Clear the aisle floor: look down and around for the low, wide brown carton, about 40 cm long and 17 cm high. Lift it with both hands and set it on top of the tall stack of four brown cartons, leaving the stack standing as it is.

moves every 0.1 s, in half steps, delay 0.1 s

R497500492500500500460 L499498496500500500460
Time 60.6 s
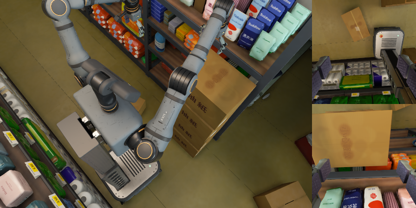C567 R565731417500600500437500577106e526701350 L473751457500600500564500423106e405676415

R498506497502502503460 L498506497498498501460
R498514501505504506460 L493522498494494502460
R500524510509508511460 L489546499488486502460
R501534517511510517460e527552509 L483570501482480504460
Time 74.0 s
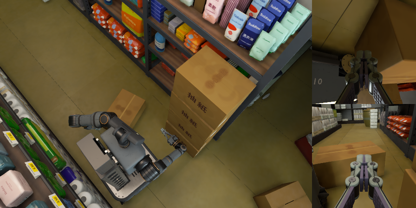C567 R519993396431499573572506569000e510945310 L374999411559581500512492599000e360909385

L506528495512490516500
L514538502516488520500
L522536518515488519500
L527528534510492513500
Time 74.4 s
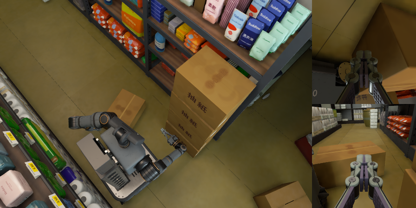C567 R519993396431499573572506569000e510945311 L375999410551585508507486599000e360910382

L526516543506496508500
L522506541
L515500542502502503500
L505498545502504506500
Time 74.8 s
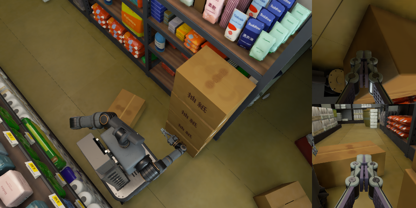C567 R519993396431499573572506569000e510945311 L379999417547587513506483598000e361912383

L495498555504506512500
L490498571507506515500
L489496580511508517500
L489498586511508517500
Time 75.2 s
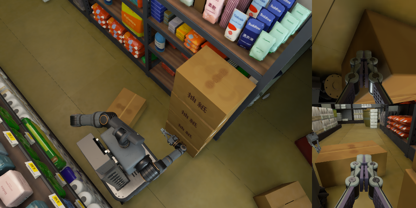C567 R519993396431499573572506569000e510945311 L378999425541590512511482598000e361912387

L492496586511508517500
L493496587512508518500
R499500498 L494496586514508517500
L497496587514508517500
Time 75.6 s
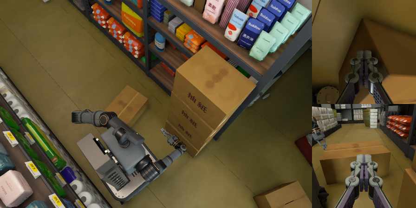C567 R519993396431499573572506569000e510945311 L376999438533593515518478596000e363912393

L499498585514508517500
L503498587515508516500
L504496589515508516500
L506496587515508516500
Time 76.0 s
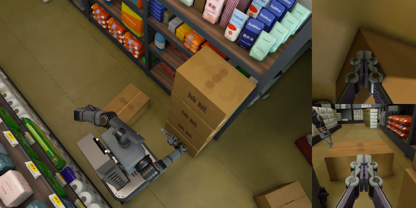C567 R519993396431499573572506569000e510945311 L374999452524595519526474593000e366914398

L510496587517508515500
L512496585517508515500
L514498586517508515500
L516498584517508515500
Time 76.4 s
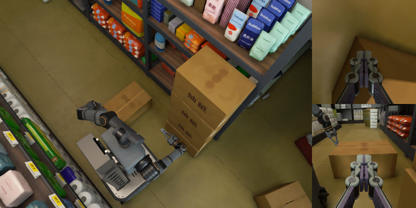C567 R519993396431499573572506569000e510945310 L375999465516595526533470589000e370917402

L516498574514508512500
L512498557512506508500
L494498525508504507500
L478494505
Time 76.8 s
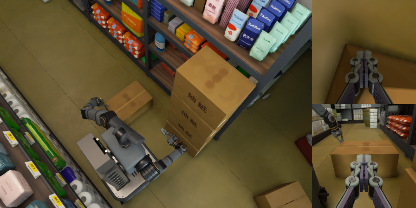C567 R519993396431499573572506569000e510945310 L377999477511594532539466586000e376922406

R500498500 L455484498502504506500
L435468508503506510500
L432446536502512516500
L441430564503516520500
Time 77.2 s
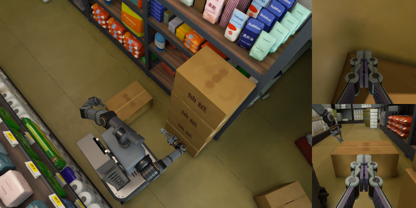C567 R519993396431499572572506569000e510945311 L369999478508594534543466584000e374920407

L476422588505520519500
L510424599505522516500
L548432602506522511500
L570438600506522508500
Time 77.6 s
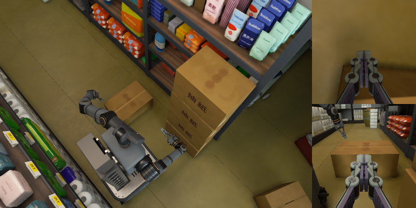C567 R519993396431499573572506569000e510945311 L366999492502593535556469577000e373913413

L585442594508522507500
L592444587509522505500
L597444584508522504500
L599444580508522504500
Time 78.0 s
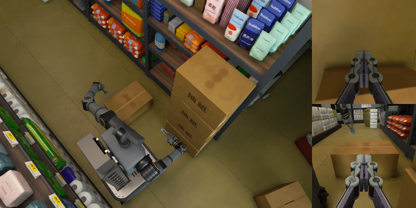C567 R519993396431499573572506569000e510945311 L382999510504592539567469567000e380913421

L601442576510522503500
L603440574511522504500
L603438572511520504500
L604436570512520506500
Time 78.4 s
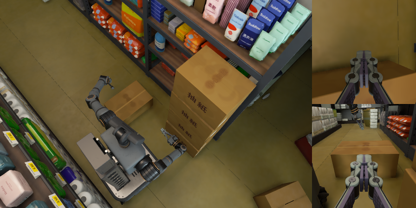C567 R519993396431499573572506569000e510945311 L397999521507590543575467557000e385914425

L605434565512520506500
L605432562514520504500
L599434557514518504500
L591438550511516504500
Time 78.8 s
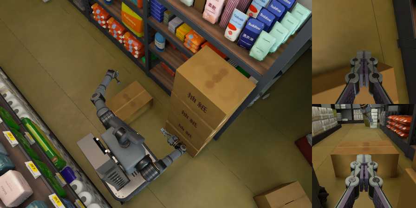C567 R519993396431499573572506569000e510945311 L415994533509587548582466546000e394916430

L571450538508512504500
L551464526507508502500
L526480513
L512490506
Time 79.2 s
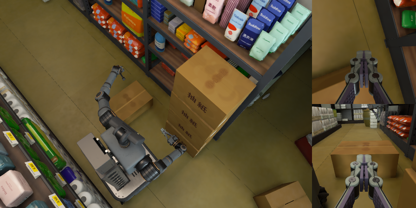C567 R519993396431499573572506569000e510945311 L426986539510585551586466539000e402916433

hold
L502496499
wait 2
R499500498 L499500498
R499510498e500514500 L499510498e503514500
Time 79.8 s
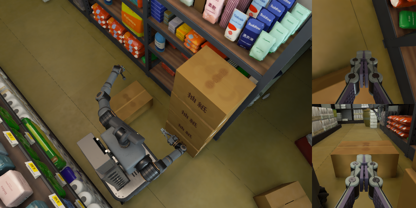C567 R519993396431499573572506569000e510945310 L427986540511585551586466538000e403916434

R499526498e500530500 L500526497e503530500
R500544500e504542502 L500542497e503546500
R500560500e512546508 L499556498e508554501
R502562499e512548508 L500560500e511556501
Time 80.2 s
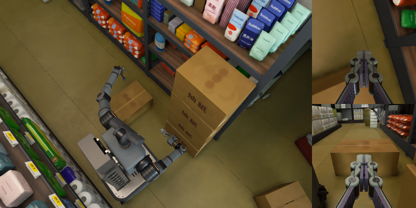C567 R519997396431499572572506569000e510949311 L427990539511585551586466538000e403920434

R502558499e507550505 L500556500e508556501
R500552497e501554502 L500550500e503554500
R499548498e499554498 L499546498e500554500
R499552498e501552502 L499550498e503554500
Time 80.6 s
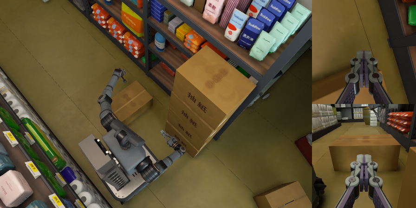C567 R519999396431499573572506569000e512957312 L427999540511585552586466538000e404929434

R500550500e501552502 L500548497e503552500
R500550500e501552502 L500548497e503552500
R500548500e500552500 L502546499e501552502
R500548500e499554498 L499546498e501552502
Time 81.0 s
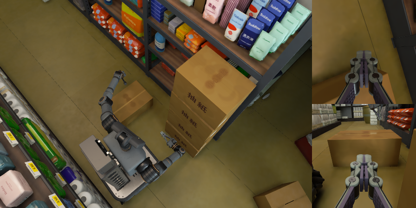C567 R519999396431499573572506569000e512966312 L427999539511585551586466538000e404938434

R500540500e492556493 L500540500e496550501
R500528500e489548493 L499526498e493540501
hold
hold
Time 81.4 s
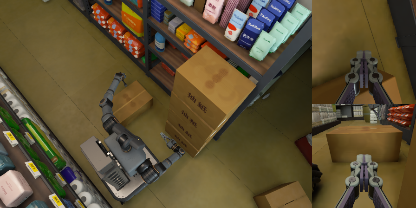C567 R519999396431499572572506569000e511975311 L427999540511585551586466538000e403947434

hold
hold
hold
L508504501500498497500
L518512501501494492500
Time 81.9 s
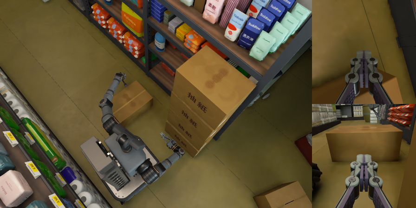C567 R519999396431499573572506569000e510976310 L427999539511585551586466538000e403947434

L538530500500486484500
L554548498501482479500
L566562486502484480500
L564566475504490486500
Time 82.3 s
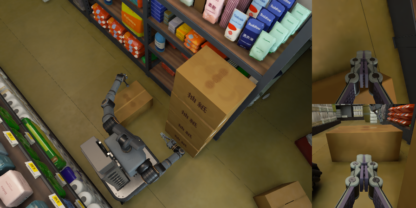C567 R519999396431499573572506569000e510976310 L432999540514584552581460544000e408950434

L552548466
L539526466
L536506469500506500500
L540500470500512500500
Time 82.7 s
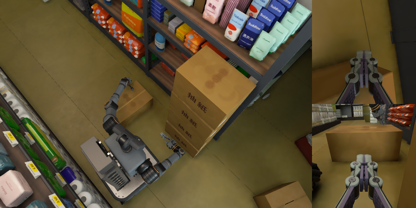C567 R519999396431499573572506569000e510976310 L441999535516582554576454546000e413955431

L549498469498520501500
L559498466498526501500
L567502459497530502500
L569502455497532502500
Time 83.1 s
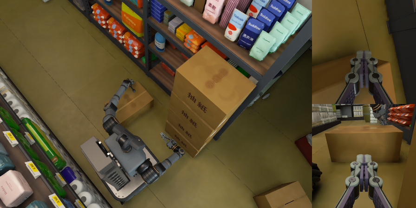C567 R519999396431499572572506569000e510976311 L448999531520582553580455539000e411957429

L568504454495534504500
L568504454498534504500
L565502451498532504500
L564502449498532504500
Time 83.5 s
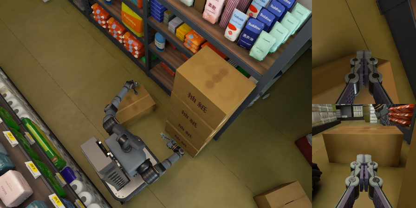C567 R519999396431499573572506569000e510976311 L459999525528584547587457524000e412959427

L563502447498532504500
L560502447500532503500
L559500446500530503500
L556500445500530503500
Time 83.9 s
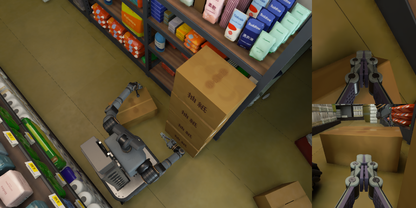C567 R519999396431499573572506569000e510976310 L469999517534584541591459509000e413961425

L548500451498526504500
L537502460498522504500
L523504471498514501500
hold
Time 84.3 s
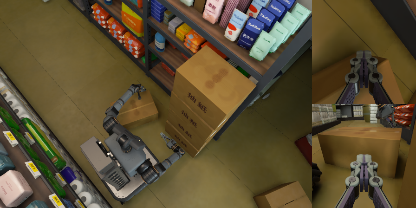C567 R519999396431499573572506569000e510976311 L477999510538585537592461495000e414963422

L504502489
hold
hold
hold
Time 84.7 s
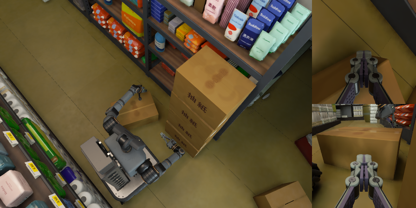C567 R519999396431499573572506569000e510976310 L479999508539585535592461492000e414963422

R499498498
L500500497
L508502491498504501500
L519504482498506501500
L532506469500510500500
L540508458500514500500
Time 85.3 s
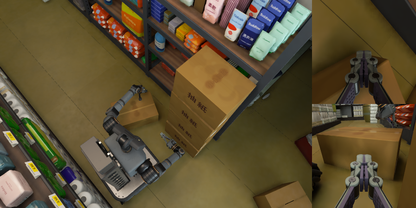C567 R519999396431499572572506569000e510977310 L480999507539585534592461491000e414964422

L547510447500516500500
L551512442498518501500
L550510437498518501500
L547506437498518501500
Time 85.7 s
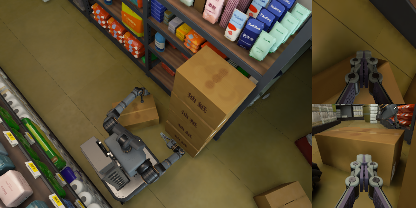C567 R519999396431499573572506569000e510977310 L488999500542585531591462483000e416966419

R500498500 L546500435497520500500
L543498435499520498500
L542498434500520500500
L541500432500520500500
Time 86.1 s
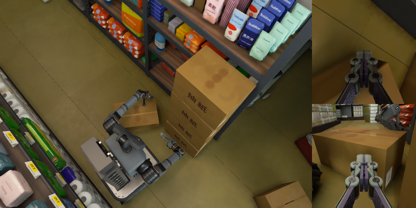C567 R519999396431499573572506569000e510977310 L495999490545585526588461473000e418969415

L539500430500518500500
L536500430497520500500
L534498430497518500500
L530498435500518500500
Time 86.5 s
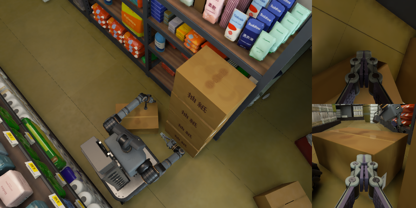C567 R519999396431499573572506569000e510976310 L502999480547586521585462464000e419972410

L525498442500516500500
L520500454499512498500
L511500481499508498500
R500500500 L498500507497506500500
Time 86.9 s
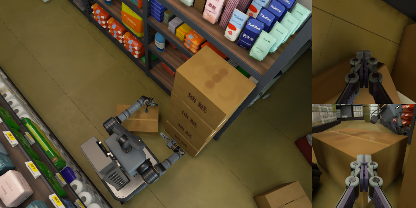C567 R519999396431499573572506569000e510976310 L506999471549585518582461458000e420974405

R500502500 L467496529497512500500
R501502502497502500500 L434488542497518500540
R501504502 L401484546496526501540
R502506503494502499500 L383480542494530499540
